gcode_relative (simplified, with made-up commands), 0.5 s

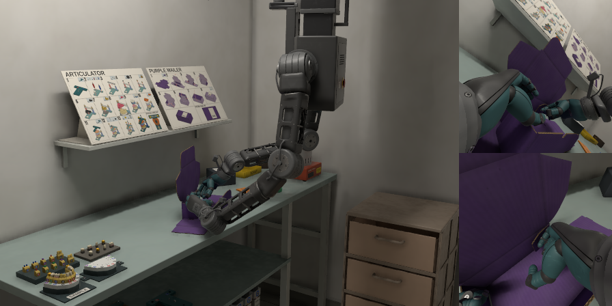R 475 41 47, 28 59 -76, 69 -68 -27, 29, tips 16 16 107, 16 77 108, 6 44 75, -10 40 66. L 422 142 85, 11 -99 -11, -95 -7 -32, 43, tips 15 -18 124, 21 -76 125, 4 -75 125, -13 -78 121. Base. Camera -300 1972 671, 31 -93 -20, -95 -32 0

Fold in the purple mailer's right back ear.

T1 G91 G1 X-19.3 Y-27.0 Z2.2 A-0.7 B-1.4 C7.3 S29.8
T1 M100 (index) 0.2 1.2 -0.1
T2 G91 G1 X0.0 Y0.0 Z0.0 A0.0 B0.0 C0.0 S47.2
T2 M100 (ring) 1.0 1.2 0.5
